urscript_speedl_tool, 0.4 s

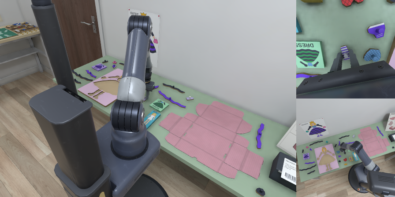R -5 743 970, 0 100 0, -92 0 38, 24. Base. Camera 763, 1 61 79, 100 -2 0

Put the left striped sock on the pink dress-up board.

speedl(in_tool([-0.001, 0.000, 0.001, 0.00, 0.00, 0.00]), a=5)
rq_move(255)
set_base([0.000, 0.000, 0.000])
